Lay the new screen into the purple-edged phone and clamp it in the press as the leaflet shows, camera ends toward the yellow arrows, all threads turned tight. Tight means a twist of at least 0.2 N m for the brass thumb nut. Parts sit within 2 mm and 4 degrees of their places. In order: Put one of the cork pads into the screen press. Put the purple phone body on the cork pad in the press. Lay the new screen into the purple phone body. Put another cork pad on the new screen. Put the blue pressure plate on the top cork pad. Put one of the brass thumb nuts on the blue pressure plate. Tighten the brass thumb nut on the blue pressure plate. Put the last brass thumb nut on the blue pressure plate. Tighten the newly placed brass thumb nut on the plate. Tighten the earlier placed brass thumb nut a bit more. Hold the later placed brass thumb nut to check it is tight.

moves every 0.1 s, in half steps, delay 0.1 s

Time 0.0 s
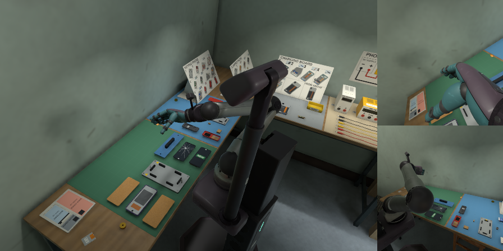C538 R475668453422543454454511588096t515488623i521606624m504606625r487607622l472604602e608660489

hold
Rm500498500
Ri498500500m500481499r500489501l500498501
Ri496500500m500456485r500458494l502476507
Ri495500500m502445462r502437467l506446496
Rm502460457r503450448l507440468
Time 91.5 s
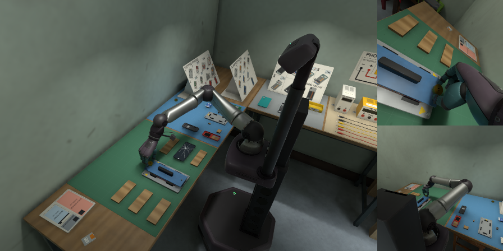C538 R461744467501600501432501426011t515528624i516565625m506543573r490540565l479539558e539677550

R503498501498584501500m500500497r500500497
R503496501498582501500t501517495i502483495m500500497r500500497l501501497e502392436
R503496501499582503500t501514496i502486496m500500497r500500497e495410431
R503496501499586503500t501508498i501491498m500500497r500500497l500500498
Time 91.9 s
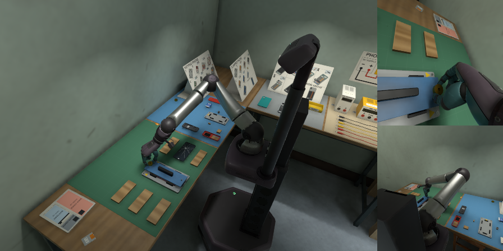C538 R462744467501600500406501465010t515529624i515564625m507543569r490540561l479540555e540659541

R503498501501596502500t501506499i501492498m500500497r500500497l500500498e473450426
R503498501500606500500t501508498i501490497m500500497l500500498
R503498501500620500500t501509498i502489497m500500497r500501498l500501498
R503496501501630502500t501511497i502487496m500500497e439496399
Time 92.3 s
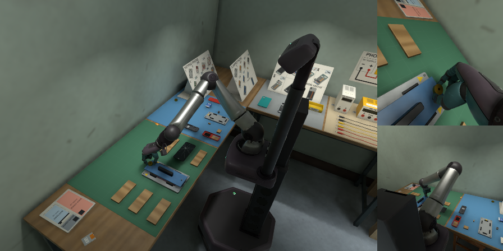C538 R461744467501600500402501522010t515529624i515565625m507543565r491540558l479540552e535652527

R503496501501634502500t501513497i502486496m500501498r499501499l500501499
R503496501503632501500t501515496i502485495r499501499l500501499
R503496501502632499500t502517495i503484495m500501499e438536404
R504498500502632499500i502484495r500501499
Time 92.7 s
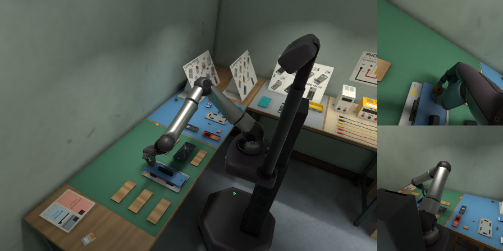C538 R461744467500600499444501583011t515528624i516563625m507544563r490541557l478541551e525654511

R504498500502636499500r500502499
R504498500502632499500t503518495i502485495e459540410
R503498498502596499500
R503496498
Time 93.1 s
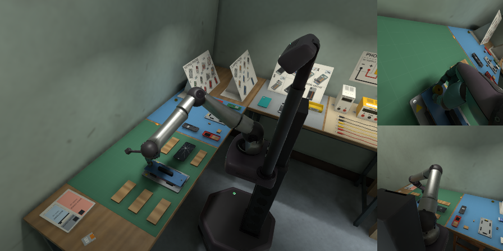C538 R461744467499600500512500599011t515529624i516564625m507545563r490543556l478541551e518660498

R504496500499520498500
Rt502515496i501487496
Rt502509498i500492498
Rt502508498i500493498
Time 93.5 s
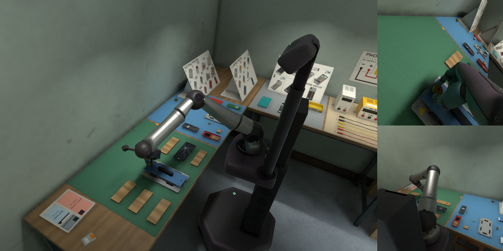C538 R461744467500600500520500598011t515529624i516564625m507545563r490543556l478541551e518661496

Rt501504499i501496499e500496493
R503498501t499500500i501499500
R503498501500498500500t499498500i501501500e504488486
Rt499496500i500503500e505486485
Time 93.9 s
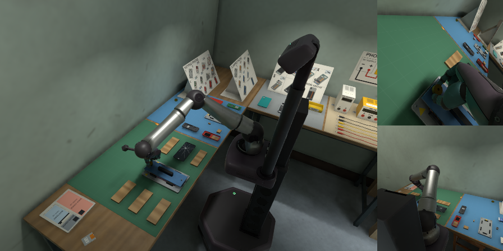C538 R462744467500600500520500598013t516527625i516566626m507545563r490543556l478541551e518660495

R502498499500474500500t499495500i500505500m500499503r500499502l500499501
R502498499500432500500m500499506r500500504l501497503
R501498502498396501500t500498500i499503500r500499504l500498505e541444539
R504498502498378501500m500500506r500497504
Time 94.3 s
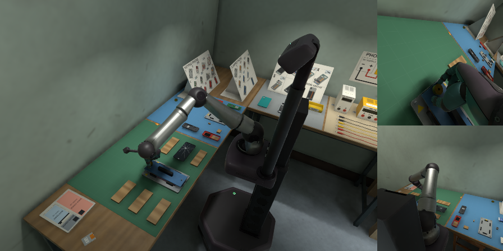C538 R461744466500600500499500600019t515523625i516570626m507544567r490542559l479539553e520656495

R504498502500374500500m499500506r500498504l500500502e554446568
R504498500500374500500m500500502r500499505l501500502
R504498500501372502500m500500502e557462582
R504498500498370501500m500500502l501500502
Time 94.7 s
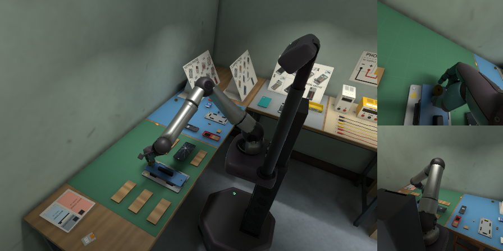C538 R461744467501600500427500569020t515522625i515571626m507543572r490540565l479539557e530645508

R504498500498370501500r500500501l500500502
R504496500498374501500e553500596
R504496500499384503500
R503496501497396502500l500500501
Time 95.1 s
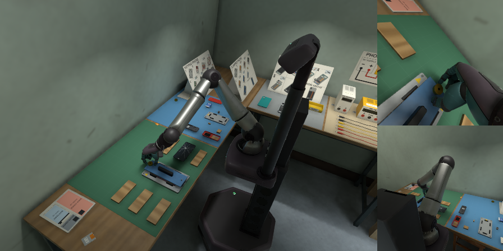C538 R462744467502600501401501512020t515522625i515571626m506543574r490540566l478539559e537643519

R501496502497408502500e520550590
R498496501497416502500
R498496501497422502500
R499496503497424502500e496622597
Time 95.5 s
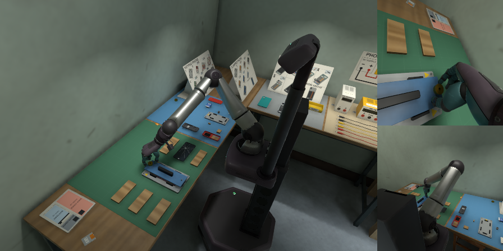C538 R462744466501600501411501455020t515522625i515571626m506543574r490540566l478539560e541653537

R501496502498420501500
R501498502498414501500
R501498502498406501500e475652545
R503498501498396501500
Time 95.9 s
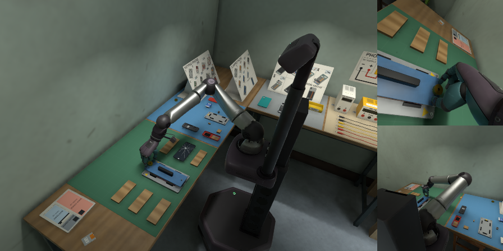C538 R461744467501600501441501419020t515522625i515571626m506543574r490540566l478539560e539676549

R503498501498384501500
R503498501498372501500e428598447
R502500499497388499500
R503500498497426499500
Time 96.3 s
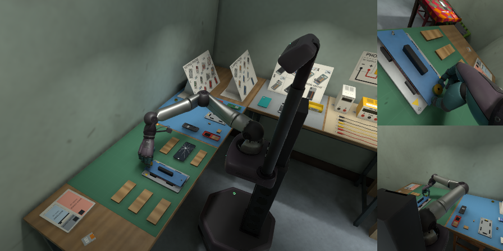C538 R461744467500600500503500400020t515522625i515571626m506543574r490540566l478539560e530693544

hold
hold
hold
hold
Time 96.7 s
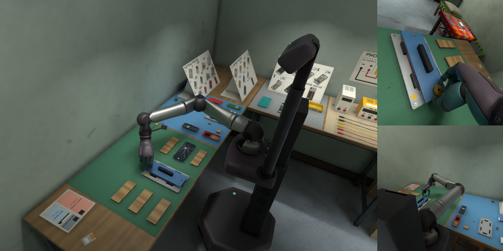C538 R462744467500600499518499402020t515522625i515571626m506543574r490540566l478539560e527695541

R501498502503502501500t500506500i500493500
hold
R501498502503504501500t500506500i500493500
R501498502501510502500t500505500i500495500
R501498502501548502500t500504499i501494499
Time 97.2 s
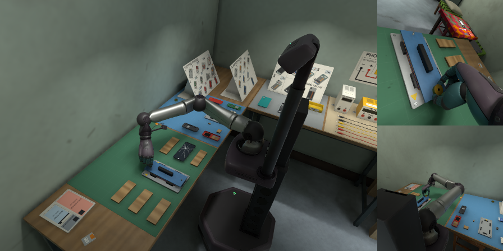C538 R461744467500600501517501401012t515527625i515566626m506543574r490540566l478539560e527694541

R501498502501588502500t501510497i502488496m500500498r500500498l501501498e554462554
R501498502500616500500t501516495i503483494m500500497r500500497
R503496501498622501500t502517495i503482494m500500497r500500497l501501497
R503496501498616504500m500500497r500500497e553370508
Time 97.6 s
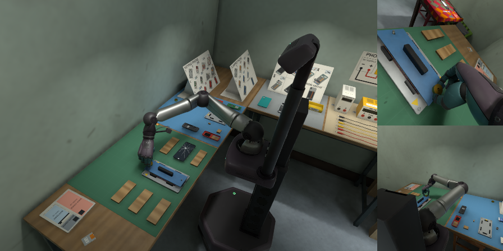C538 R461744467501600502470502405010t515529624i516564626m506543572r490540564l479540558e536684549

R503496501498606504500m500500497r500500497l500500498
R503496501498594504500t503516495m500500497r500500497l500500498
R503496501498586504500m500500497r500500497l500500498e516350417
R504498500499580503500
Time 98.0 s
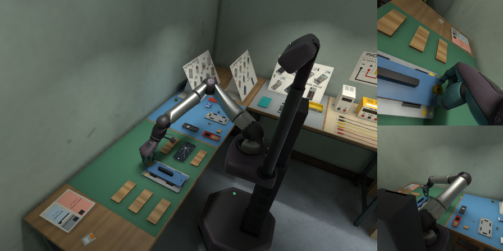C538 R461744467500600502422501438010t514529624i516563626m506544568r490540560l479540555e541660542

R504496500498576501500m500500497r500501497l500501498
R503496501498576501500e499418406
R503496501498578501500t504516495m500500497l500501498
R503496501499590503500
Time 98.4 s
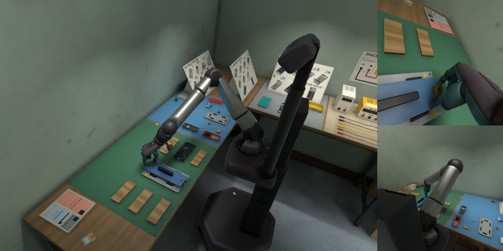C538 R461744467501600501403501477009t514529624i516564626m507544565r490541557l478541553e541644526

R503496501501604502500t505516495m500501498r499501499l500501499e469480414
R502496499501620502500
R502496499501628502500
R502496499501628502500m500501500r500502499e441526410
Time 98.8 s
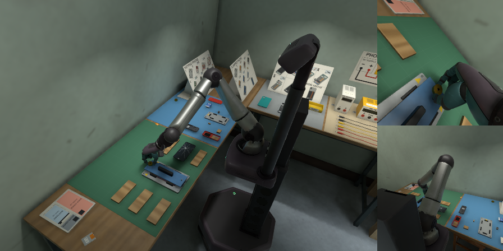C538 R461744467500600500406500535010t515529624i516563626m507544563r490542556l478542551e535641512

R502496499501626502500
R502496499503624501500e438548425
R503496498502626499500
R503496498502630499500t506518495i501485495e441566435
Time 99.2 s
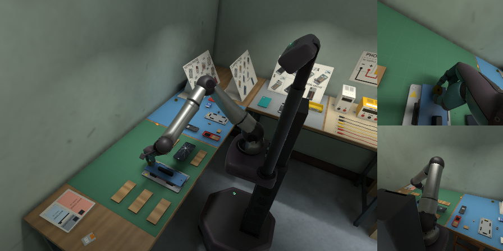C538 R461744467499600500452500588011t514528624i516562625m507545563r490543556l478542551e526648499

R503496498502626499500
R503496498502592499500
R503496498501552497500
R502496499499522498500
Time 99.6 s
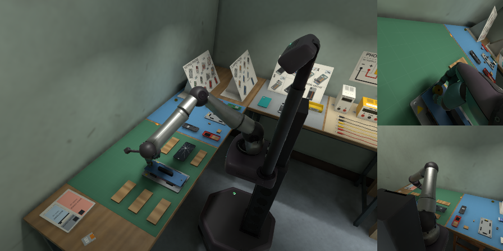C538 R461744467499600501509499600011t514529624i515563626m507545563r490543556l478542551e521655493

hold
hold
hold
R503498501500500500500
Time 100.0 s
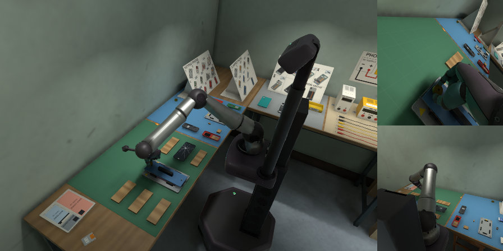C538 R461744467499600501518499598011t514529624i515563626m507545563r490543556l478542551e519656492

hold
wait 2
Rt504510497i501490497
R500496500499498498500t500502500i500498500
Rt500498500i500502500
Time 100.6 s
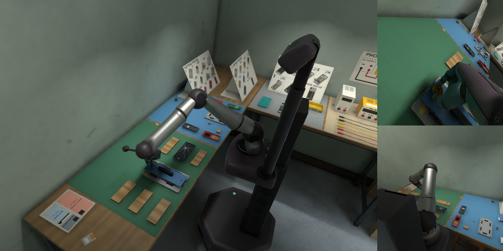C538 R461744467499600501518499598011t514528624i515564626m507545563r490543556l478542551e520656492

R503496501499490498500t500496500i500504500
R504498500499452498500t501494500i500507500m500500502r500499501l500499501
R504500500499410498500i500506499m500501504r500499502e533454536
R504498500499382498500t501498500i500503499m500500506r500498506l500499503
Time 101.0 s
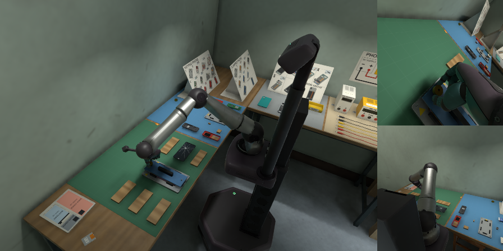C538 R461744467499600501510499599017t514524624i515568626m507545563r490543556l478542551e520655492

R505498501501372497500m500500506r500499504l501498506e552444562
R504498500502372499500m500499505r500499507
R504500500500374500500r500499505l500500503e558458575
R504498500500370500500r500499503l500500502
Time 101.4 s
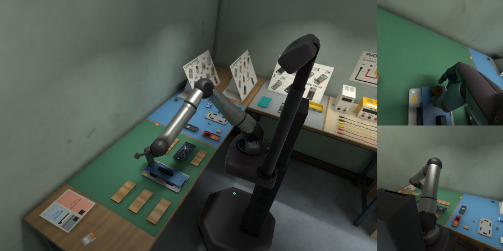C538 R461744467500600501438499578021t515522624i515571625m507545571r490541563l478539558e531644504

R506498499499368498500m500500502r500500502e557478594
R506498499500370500500r500500501
R504498500500376500500i500499500
R503496501498390501500m500499501l501500501e533524592
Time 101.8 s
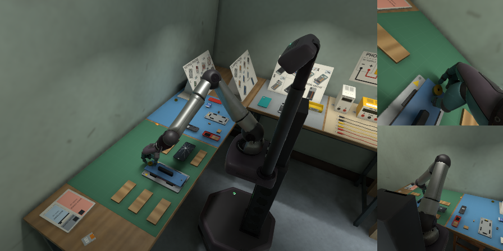C538 R461744467501600501401501516021t515522624i515571625m507545573r490540566l478539559e539641519

R501496502498404501500
R499496503497416502500e509570603
R499496503497422502500
R499496503497422499500
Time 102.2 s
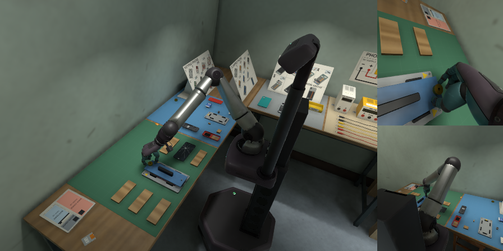C538 R462744466500600502408501461020t515522624i515571625m507544574r490540566l479539560e542650534

R501498502497420499500e489646601
R501498502497412499500
R501498502498402501500
R501498502500390500500e458654520
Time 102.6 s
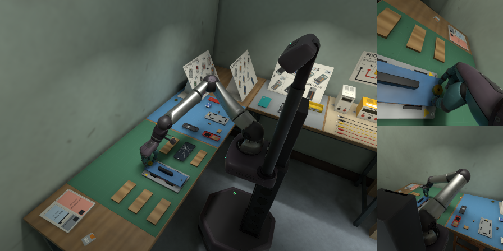C538 R461744467500600501430501429020t515522624i515571625m507544574r490540566l479539560e540667546

R503498501500378500500
R503498501499366498500
R503498501499358498500e413570414
R503498498499354498500
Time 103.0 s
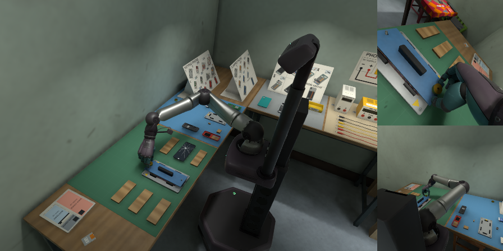C538 R461744467500600502498502400020t515522624i515571625m507544574r490540566l479539560e529692543

R503500498499362498500e414528379
R503498498499400498500
R503498498501444497500
hold
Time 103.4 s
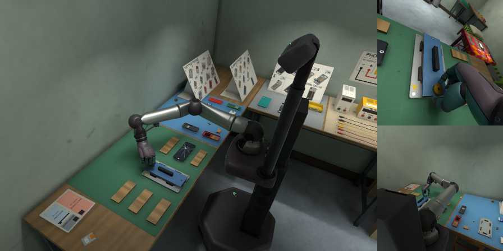C538 R461744467499600500563500422020t515522624i515571625m507544574r490540566l479539560e518695528

hold
hold
hold
Rt500505500i500496500
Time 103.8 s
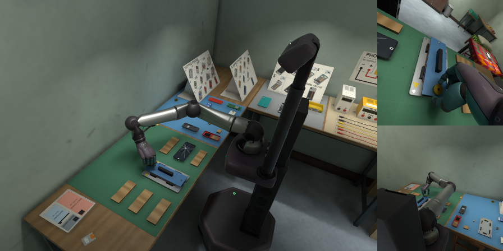C538 R461744467500600501567500426020t515522624i515571625m507544574r490540566l479539560e517695526

R503498501500502500500
R503498501500504500500i500496500
R503498501500512500500t500504500i500496500
R503498501498546501500t500504500i500496500
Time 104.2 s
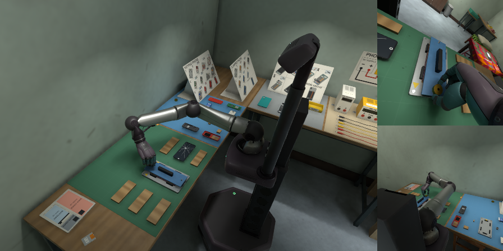C538 R461744467500600501566500425013t515527624i515567625m507543574r490540566l479539560e517695527

R503498501499584503500t500501500i500501500
R504498502499616503500t500505499i500495499r500500499l500500499e572486604
R504498502498630501500t501511497i501488497m500500497r500500497l500500497
R503498501498634501500t502516495i503483495e585456591
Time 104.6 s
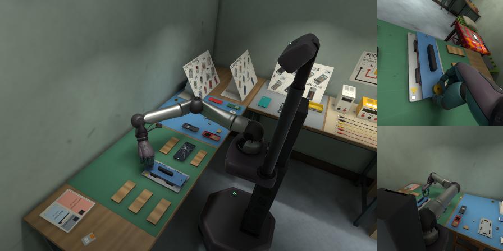C538 R461744467499600502534502406012t515528624i515566625m507544574r490540566l479539560e524694537

R503496501497630502500i503484495m500500497r500500497l501500497
R504496500497622502500t502516495i502482494m500500497r500500497l501501498
R504496500497612502500m500500497r500500497l501501498
R504496500498602504500i502483495m500500497r500500497l500500498e539354471
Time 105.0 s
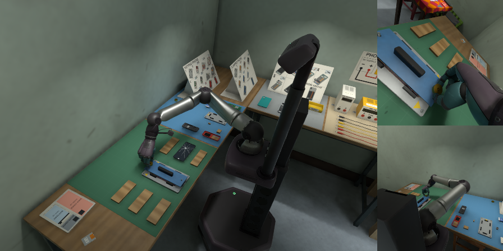C538 R461744467501600502454502411010t515530624i515564625m507544569r490540562l479540555e538677549

R504496500498592504500m500500497r500500497l500500498
R504498500498582504500
R504498500498576501500t503516495m500500497r500501498l500501498
R503496501498572501500e506382388
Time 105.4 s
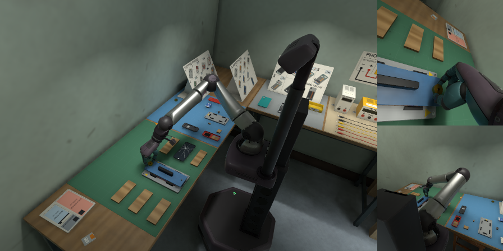C538 R461744467500600501416501446009t514530624i515565625m507544566r490540559l479540553e542653537

R502496499500572500500
R502496499499576503500m500501498r500501499l500501499e496434401
R502496499501584502500
R502496499501598502500
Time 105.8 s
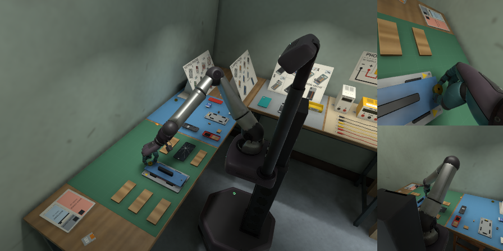C538 R462744467501600500402501479009t515530624i515565625m507544564r490541557l478541552e542642524

R500496500501612502500r499501499e463492413
R500496500501622502500
R502496499501624502500
R502496499503622501500e443532422
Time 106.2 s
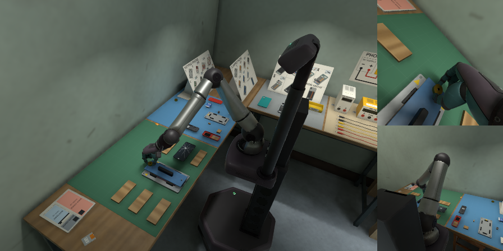C538 R461744467500600499411501545010t515529624i515564625m507545562r490542556l478542551e535640507

R502496499503620501500
R502496499503620501500
R503496498502622499500e443558438
R503496498502626499500
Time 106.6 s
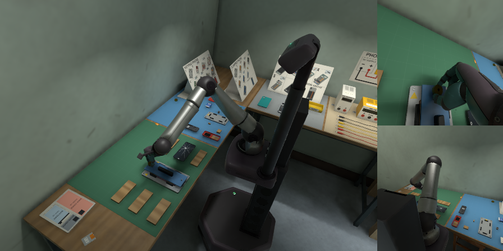C538 R461744467499600500459500591010t514529624i515563625m507545562r490542556l478542551e527646495

R503496498502624499500e448572454
R503496498502590499500
R503496498501550497500t505518495r500501499
hold
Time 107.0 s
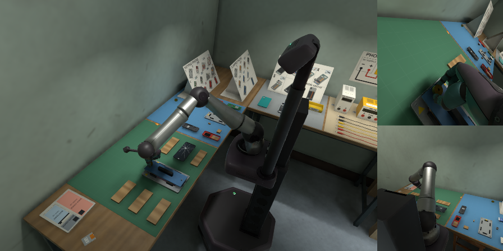C538 R461744467499600501520499598010t513529624i515564625m507545562r490542556l478542551e520655490

R503496501
hold
hold
Rt502509498i501492498
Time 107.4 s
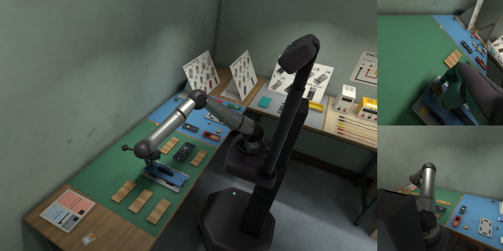C538 R461744467500600501524499597010t515529624i515564626m507545562r490543556l478542551e520656489

R503496501500498500500t500501500i500500501
Rt500498500i500502500
R503498501500490500500t500496500i500504500
R503498501499454498500t500494500i500505499m500500502r500499502l500499501
R503498501499414498500t501495500m500499507r500497503l501498505e530456529
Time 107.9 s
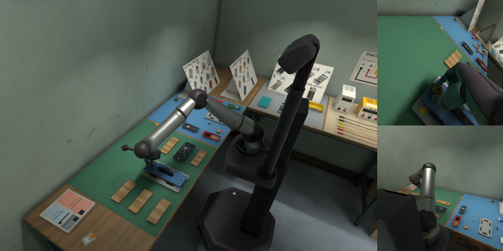C538 R461744467499600501517499599017t514525624i515569626m507545563r490543556l478542551e521654490

R503498501499386498500t501498500m500498508r500498506l500499503
R504498500500378500500m499499507r500499504l501498504e550442554
R504498500500378500500m499500505l501498503
R504498500500380500500m500500502r500500502l501499503
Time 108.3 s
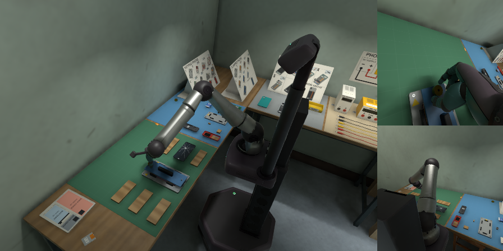C538 R461744467500600500461500592019t515523624i515571625m506543571r490540561l479539556e526647495

R504498500500380500500m500500502r500500502e555460570
R504498500500378500500m500501502r500500502l500500502
R504498500500374500500r500500502
R504498500500374500500r500500502e546494591
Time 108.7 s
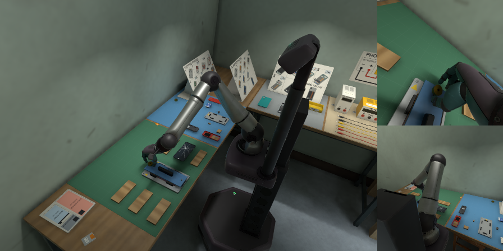C538 R461744467501600501407500538020t515523624i515572625m506543574r490540564l479539559e537639509

R504498500498384501500r500500502
R503496501498398501500
R501496502498412501500e514542591
R499496503498422501500
